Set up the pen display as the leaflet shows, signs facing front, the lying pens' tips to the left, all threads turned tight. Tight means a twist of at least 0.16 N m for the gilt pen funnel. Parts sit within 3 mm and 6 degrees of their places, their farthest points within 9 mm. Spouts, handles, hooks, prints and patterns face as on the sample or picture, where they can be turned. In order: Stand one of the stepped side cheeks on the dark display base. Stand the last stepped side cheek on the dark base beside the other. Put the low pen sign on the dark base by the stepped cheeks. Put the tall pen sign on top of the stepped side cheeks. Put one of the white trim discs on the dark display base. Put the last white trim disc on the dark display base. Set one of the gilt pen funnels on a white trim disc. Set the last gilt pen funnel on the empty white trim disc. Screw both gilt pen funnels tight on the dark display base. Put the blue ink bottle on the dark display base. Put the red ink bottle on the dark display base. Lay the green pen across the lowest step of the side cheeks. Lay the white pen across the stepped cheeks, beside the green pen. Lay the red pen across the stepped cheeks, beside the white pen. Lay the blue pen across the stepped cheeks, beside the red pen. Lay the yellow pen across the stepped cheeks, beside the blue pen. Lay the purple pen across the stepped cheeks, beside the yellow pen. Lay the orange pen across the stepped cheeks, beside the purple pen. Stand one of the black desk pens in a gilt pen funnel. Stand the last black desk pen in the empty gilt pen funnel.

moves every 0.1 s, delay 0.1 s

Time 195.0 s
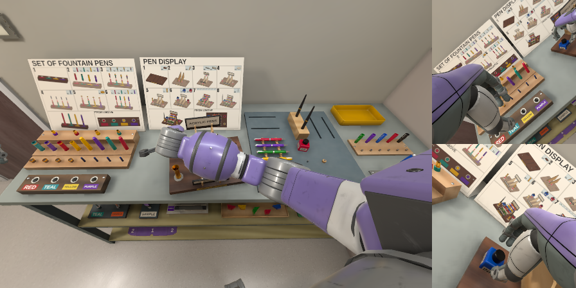C550 R462626354498599515482485597049t515515624i524578625m506579626r490540566e538586298 L374580301500600500484500401028t515475624i524432625m506432625r490460566e377530204 E479550

R511444501499502500500e505485516
R525448502498505501500
R542461504498508503500
R556476504498511504500
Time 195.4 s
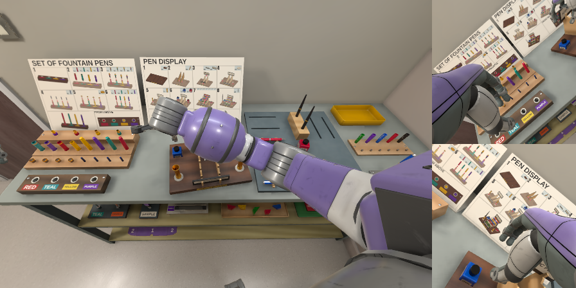C550 R471602355496599513488486598050t515514624i524579625m506579626r490540566e545582303 L375580301500600500484500401028t515475624i524432625m506432625r490460566e377530204 E479550

R564490504497513504500
R566498505497514505500e549501490
R567503505498516505500e550500486
R566507505498517505500e547500482
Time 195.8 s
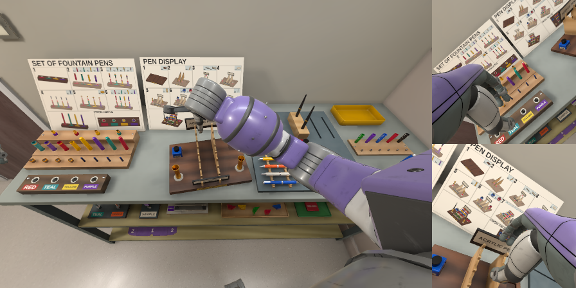C550 R498599357491599512509489599050t515514624i524579625m506579626r490540566e564583299 L374580301500600500484500401028t515475624i524432625m506432625r490460566e377530204 E479550

R567510504498519505500e545499478
R564512504499520505500e541498477
R564513504500521505500
R563516504500523505500
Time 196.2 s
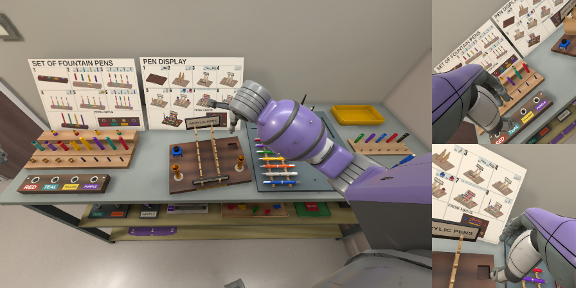C550 R522603358487598513534492594050t515514624i524579625m506579626r490540566e582582289 L374580301500600500484500401028t515475624i524432625m506432625r490460566e377530204 E479550

R564516504500525505500
R563518503501527504500
R563519503502531504500e516500480
R563520503502535504500e509502484
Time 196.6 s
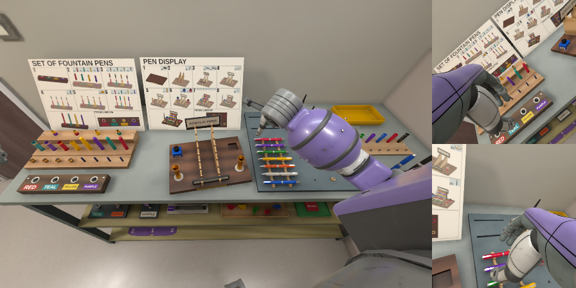C550 R549610360486597519566495575050t515514624i524579625m506579626r490540566e592582278 L374580301500600500484500401028t515475624i524432625m506432625r490460566e377530204 E479550

R562521503503538504500
R561522503503542504500
R557522502503545503500
R550520503504545502500e478511511
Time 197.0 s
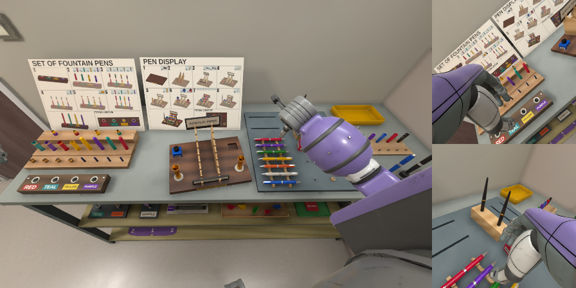C550 R578619361495595530598499519050t515514624i524579625m506579626r490540566e589586275 L374580301500600500484500401028t515475624i524432625m506432625r490460566e377530204 E479550

R539516502503539501500e479507515
R524511502502528500500e483504514
R512506501501516499500
hold
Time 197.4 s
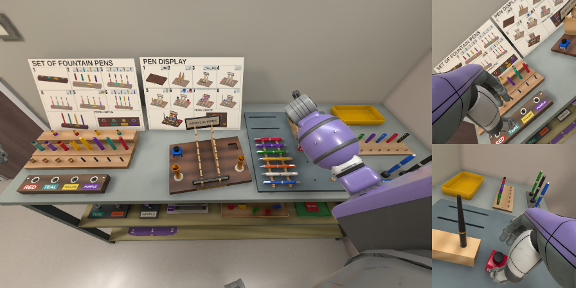C550 R591624362507594533597500477050t515514624i524579625m506579626r490540566e583588280 L374580301500600500484500401028t515475624i524432625m506432625r490460566e377530204 E479550

hold
R499500500500500500500
hold
R500503501500499500500
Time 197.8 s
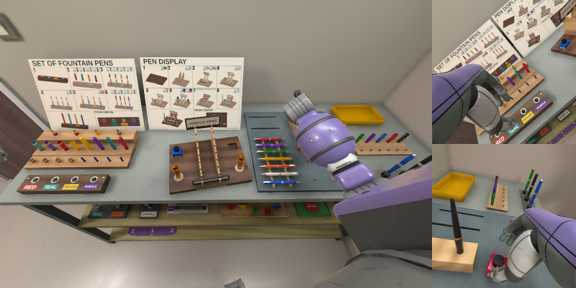C550 R591624362509594533597500474050t515514624i524579625m506579626r490540566e582588281 L374580301500600500484500401028t515475624i524432625m506432625r490460566e377530204 E479550

R499509501500498500500
R499515500500498500500
R499519500500498500500
R499520501
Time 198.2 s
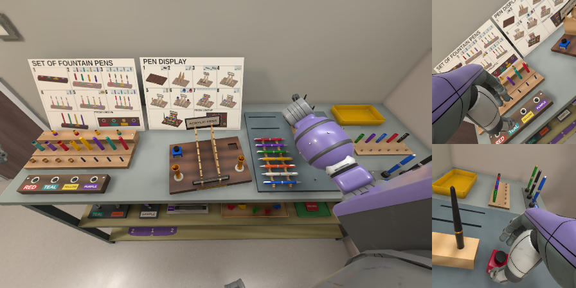C550 R591630362508594533597500477050t515514624i524579625m506579626r490540566e582589280 L374580301500600500484500401028t515475624i524432625m506432625r490460566e377530204 E479550

R500518500
R500511500t500506500i500495500m500495500
hold
Rt500506500i500495500m500494500
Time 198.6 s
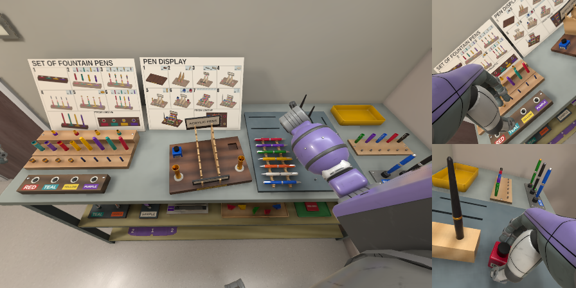C550 R591635362508594533597500477042t515518624i524575626m506576626r490540566e580590279 L374580301500600500484500401028t515475624i524432625m506432625r490460566e377530204 E479550

Rt500504500i500495500m500494500
Rt500504500i500495500m500494500
R500500500t500504500i500495500m500494500
Rt500499500i500494500m500499500
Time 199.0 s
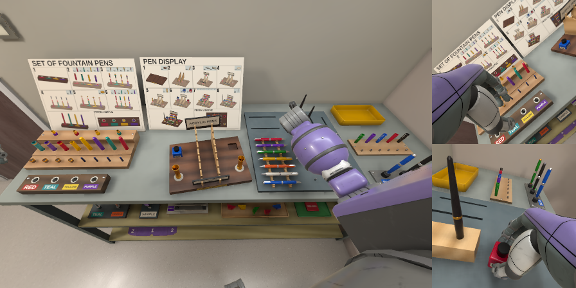C550 R591635362508594533597500477034t515521625i524570626m506570626r490540566e580590279 L374580301500600500484500401028t515475624i524432625m506432625r490460566e377530204 E479550

Rt500505499i500498499m500497499
Rt501516496i499494498m500493497r500500498
Rt502526493i499491497m500489496r500500497
R498496500500499500500t502527492i499488497m500488495r500500497
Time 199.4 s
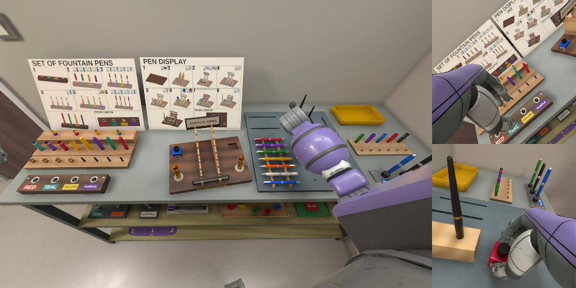C550 R591635362508594533597500477031t515523624i524569625m506569625r490540565e580590279 L374580301500600500484500401028t515475624i524432625m506432625r490460566e377530204 E479550

R496490500500496500500m499487495r500500497
R485484500500487500500i498487497r500500497
R469482501500474500500r500500497e516495489
R453483501500462500500r500500497e521493486
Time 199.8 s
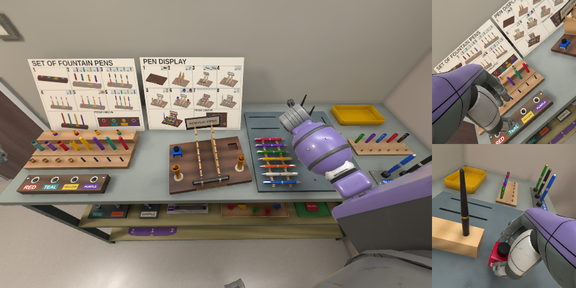C550 R584630363501594534600500497030t515524624i524569625m506569625r490540561e584589276 L374580301500600500484500401028t515475624i524432625m506432625r490460566e377530204 E479550

R441486502500452500500e523490487
R434492502500447500500r500501497e522488491
R433496503500446501500e519486499
R432500504500445501500e515485506
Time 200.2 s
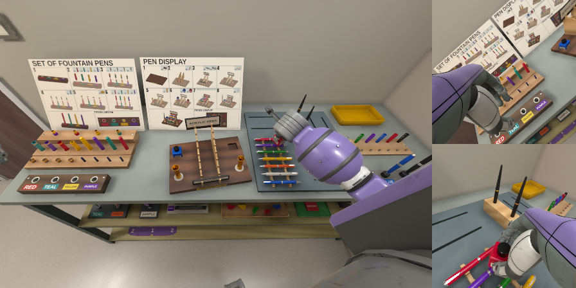C550 R557626363479594526576500564030t515524624i523569625m506569625r490541557e592584273 L374580301500600500484500401028t515475624i524432625m506432625r490460566e377530204 E479550

R431503504500444501500r500501499e508484515
R435504504500447501500
R438508504500450501500
R450510504501460501500r500501499
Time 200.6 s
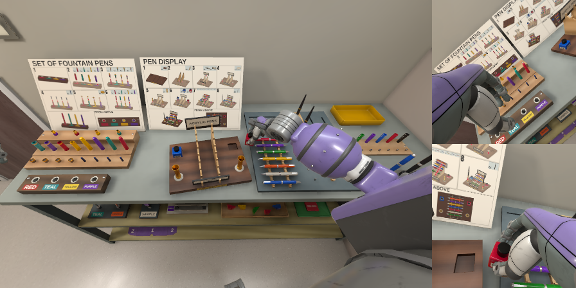C550 R526629364466594500503501600030t515524624i523569625m506569625r490542556e593579282 L374580301500600500484500401028t515475624i524432625m506432625r490460566e377530204 E479550

R466508504501473501500
R482505502500486501500
R493502501500494501500
hold
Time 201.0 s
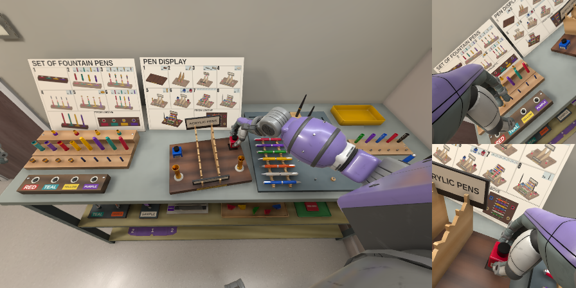C550 R519630365466594494484500599030t515524624i523569625m506569625r490543556e589578287 L374580301500600500484500401028t515475624i524432625m506432625r490460566e377530204 E479550

hold
R501501500503500504500
R502502499505500508500
R502503498507499510500
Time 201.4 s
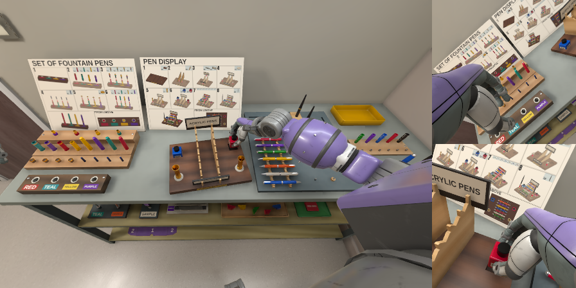C550 R519631364459591499484494598030t515524624i523569625m506569625r490543556e591578285 L374580301500600500484500401028t515475624i524432625m506432625r490460566e377530204 E479550

R502502499507499510500
R501505499505499508500
R501507499503499506500
R501506499
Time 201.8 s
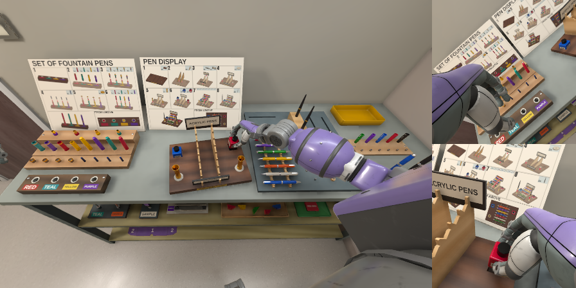C550 R519632364450587504483486598030t515524624i523569625m506569625r490543556e593579281 L374580301500600500484500401028t515475624i524432625m506432625r490460566e377530204 E479550

R501505499
R501503499499501499500
R502501498499501498500
R500500500498500496500
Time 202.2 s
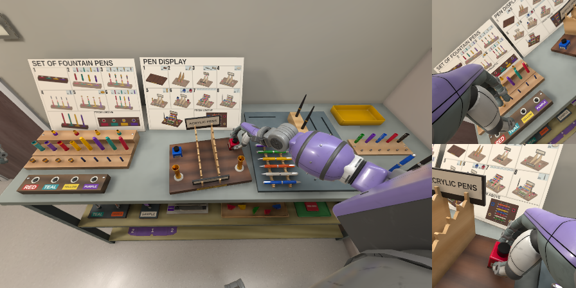C550 R520634364451587504484486598030t515524624i523569625m506569625r490543556e593579281 L374580301500600500484500401028t515475624i524432625m506432625r490460566e377530204 E479550

R499501501496500494500
R498502502495500493500
R497502502495500493500
R497503502495500493500
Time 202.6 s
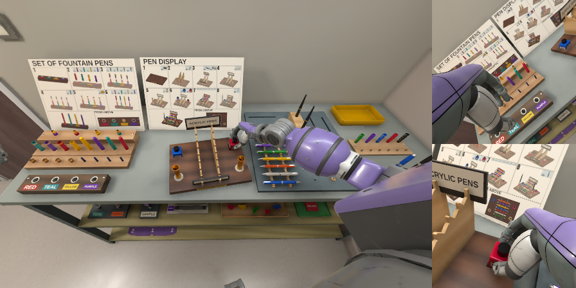C550 R520635364459591499483494598030t515524624i523569625m506569625r490543556e590579284 L374580301500600500484500401028t515475624i524432625m506432625r490460566e377530204 E479550

R497502502496501494500
R498503501
R499504501499500499500
hold
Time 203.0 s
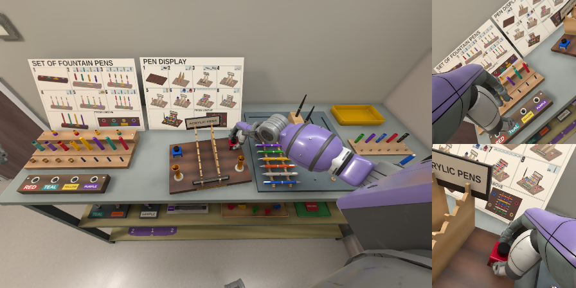C550 R519636365464593495483499599030t515524624i523569625m506569625r490543556e588580286 L374580301500600500484500401028t515475624i524432625m506432625r490460566e377530204 E479550

hold
hold
Rt501513497i499493498m500494498
R500500500t500501500i500499500m500499500
Rt500499500i500501500m500501500
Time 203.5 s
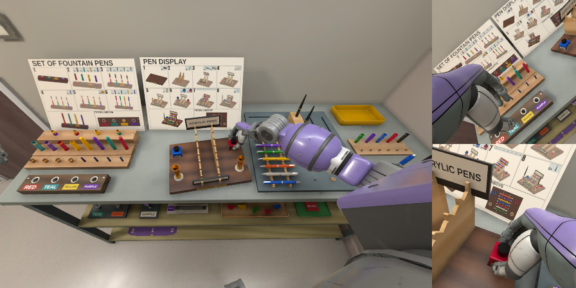C550 R519636365464593495483499599031t515523624i523569625m506569625r490543556e588580286 L374580301500600500484500401028t515475624i524432625m506432625r490460566e377530204 E479550

Rt500499500i500502500m500502500
Rt500499500i500502500m500502500
Rt500498500i500503500m500502500
Rt500496500i500504500m500504500r500499504
Rt500497500r500499505
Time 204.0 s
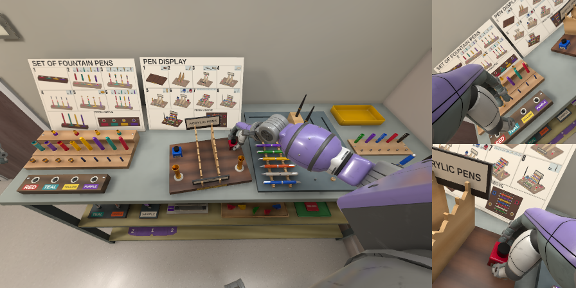C550 R519636365464593495483499599037t515520624i523572626m506572626r490543556e588580286 L374580301500600500484500401028t515475624i524432625m506432625r490460566e377530204 E479550

Rt500499500r500499506
Rr500499505
R500496500r500499505
R500489500
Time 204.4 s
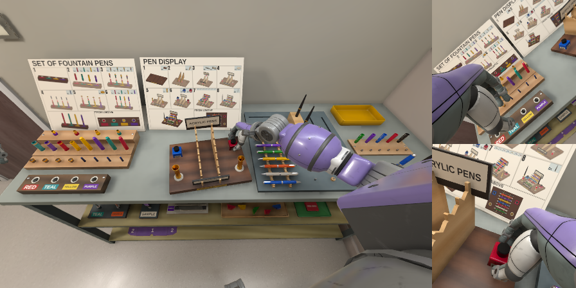C550 R519636365464593495483499599042t515518624i523575626m506575626r490541563e588580286 L374580301500600500484500401028t515475624i524432625m506432625r490460566e377530204 E479550

R503482499500500499500r500499502
R508478498501501498500
R520480494503503495500t500506500i500494500m500494500
R536489489505506491500t500511500i500489500m500489500
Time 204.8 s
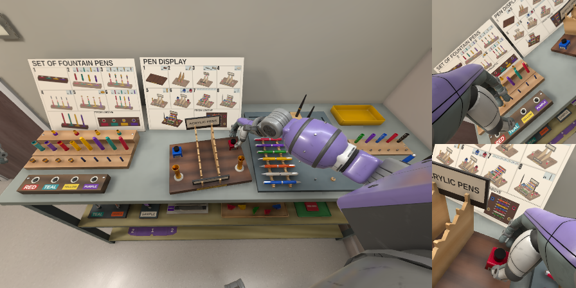C550 R521629364466594497484498599041t515518624i523575626m506575626r490540566e593576285 L374580301500600500484500401028t515475624i524432625m506432625r490460566e377530204 E479550

R549496485507508487500t501511498i500495499m500495498r500500499
R554502483507508485500t500501500i500498500m500498500r500500501e531479478
R554505484507508485500t500502500i500498500m500498500r500500501
R550508486506507487500t501511497i499492498m500493498r500500499
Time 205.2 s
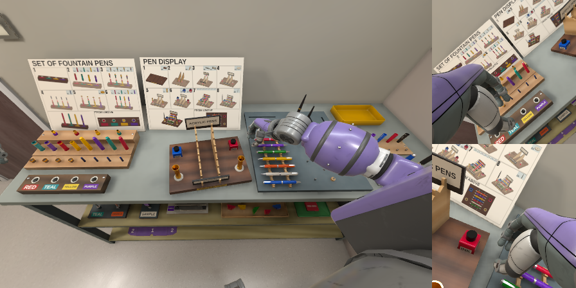C550 R545628358487599510495489599025t515527624i524567625m506567625r490540566e605568276 L374580301500600500484500401028t515475624i524432625m506432625r490460566e377530204 E479550

R539508488505506489500t500500501i500498500m500498500r500501500
R526507492503504492500t500503500i500498500m500498500
R514505496t501514495i499493498m500493497r500500498
R505503499500501498500t500504499i500498500m500498500r500499500
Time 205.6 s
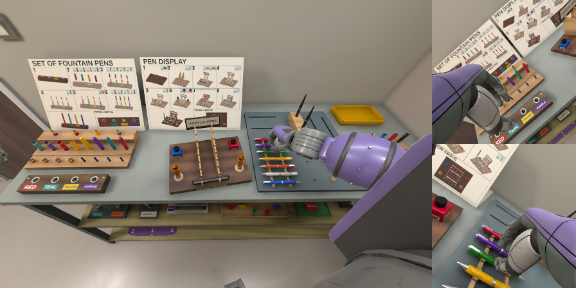C550 R558630354499599516499484599016t515532624i523563625m506563625r490541566e610565271 L374580301500600500484500401028t515475624i524432625m506432625r490460566e377530204 E479550

Rt499494502i501503501m500503502
R500500500500500500500m500505503
hold
hold
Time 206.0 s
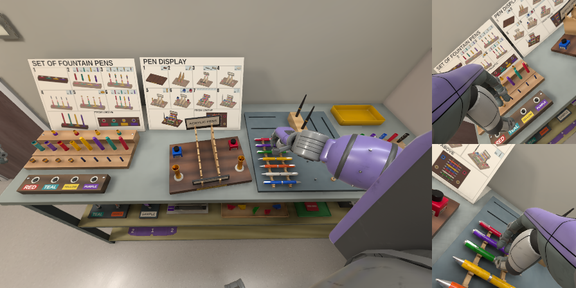C550 R559631354500599516500484599018t515531624i524564625m506564626r490540566e610565271 L374580301500600500484500401028t515475624i524432625m506432625r490460566e377530204 E479550

R500508501
R501515503
R501518504
R500516503t500505500i500497500m500497500
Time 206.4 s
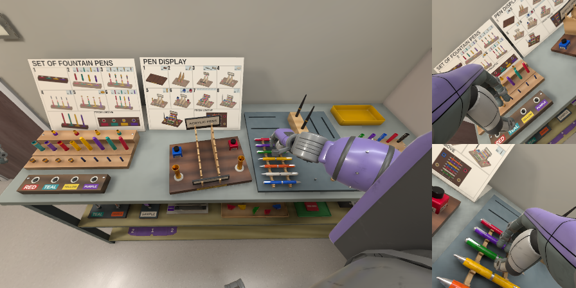C550 R559635355500599516500484599019t515529625i524564625m506564626r490540566e608568270 L374580301500600500484500401028t515475624i524432625m506432625r490460566e377530204 E479550

R500510502t500507500i500495500m500494500
Rt500507500i500495500
R500500500t500506500i500495500m500494500
Rt500501499i500495500m500499499
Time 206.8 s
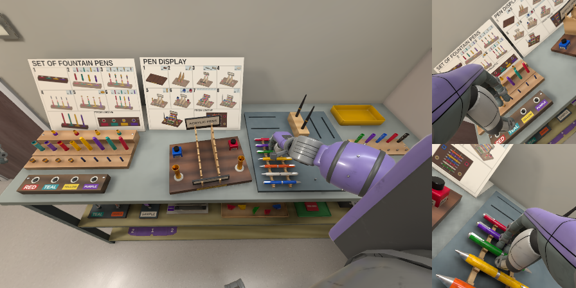C550 R559638356500599516500484599010t514534625i524559626m506559626r490540566e606570270 L374580301500600500484500401028t515475624i524432625m506432625r490460566e377530204 E479550

Rt501504499i500498500m500498499
Rt501509497i499497499m500496498r500501499
Rt501510497r500500497
R500499500
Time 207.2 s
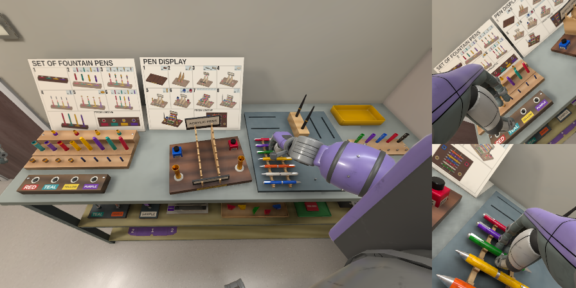C550 R559638355500599516500484599008t515535625i524558626m506558626r490540565e606570270 L374580301500600500484500401028t515475624i524432625m506432625r490460566e377530204 E479550

R499495500t501508498r500500497
R497488501500499500500i499496498r500500497
R489478503500495500500
R478470506500489500500r500501498
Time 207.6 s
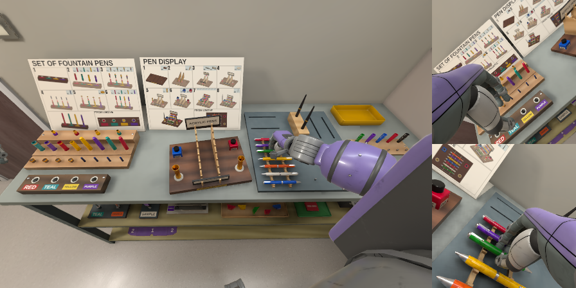C550 R558635356500599516498484599008t515535625i524558626m506558626r490540561e608568271 L374580301500600500484500401028t515475624i524432625m506432625r490460566e377530204 E479550

R463468508500480500500
R451469508500472500500
R445473503500463500500
R445479498499458500500
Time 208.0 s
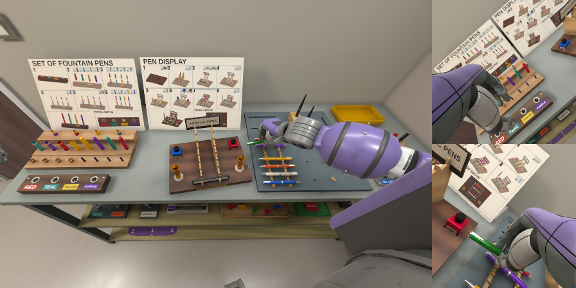C550 R541622359495599515467484593008t515535625i524558625m506558626r490541560e606562281 L374580301500600500484500401028t515475624i524432625m506432625r490460566e377530204 E479550

R451483493500455500500
R460488490500458500500
R466492488500459501500
R469494486499457501500
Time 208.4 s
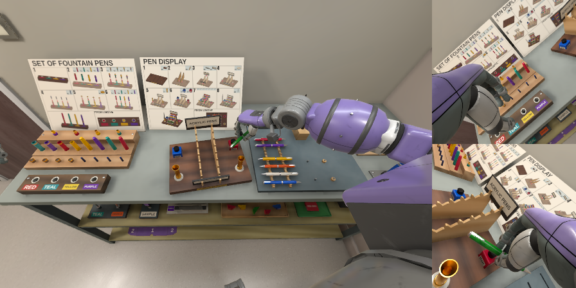C550 R521616355489599509419485556008t515535625i524558625m506558626r490541560e601559291 L374580301500600500484500401028t515475624i524432625m506432625r490460566e377530204 E479550

R472496484500456501500
R473497481500453501500
R475499480500450500500
R477501479500448500500
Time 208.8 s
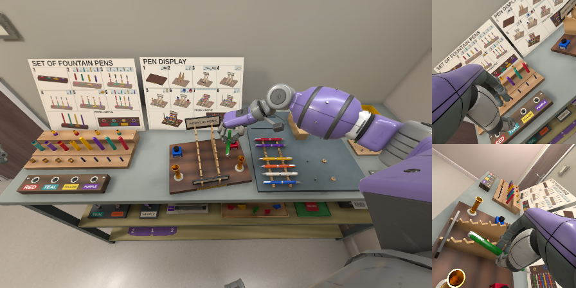C550 R508614347484599498402484485008t515535625i524558625m506558626r490541560e587564301 L374580301500600500484500401028t515475624i524432625m506432625r490460566e377530204 E479550

R479503479499448499500
R482504479499448499500e444499528
R484505480500448499500e444493526
R486508481500448499500e443492521
